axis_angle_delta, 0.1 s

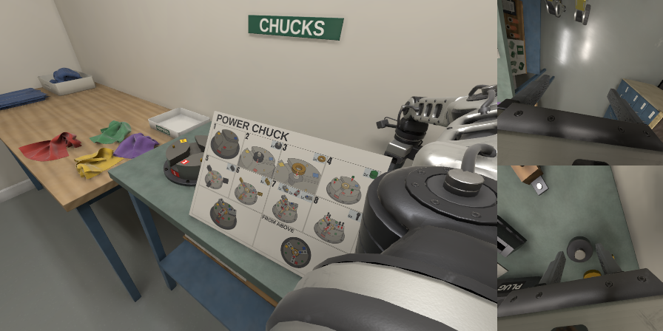R 82 -779 927, 0 0 -100, -25 -97 0, 58. L 357 188 1308, 0 0 -100, 0 100 0, 110. Base. Head -53 36. Camera 94 -70 1358, 49 -65 -58, -79 -61 0

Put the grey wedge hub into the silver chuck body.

right position: -1.3 0.7 0.1; rotation: 0.05 -0.95 0.30 0.1
left position: 0.0 0.0 0.0
base: 0.0 0.0 0.0
head: 0.1 0.0
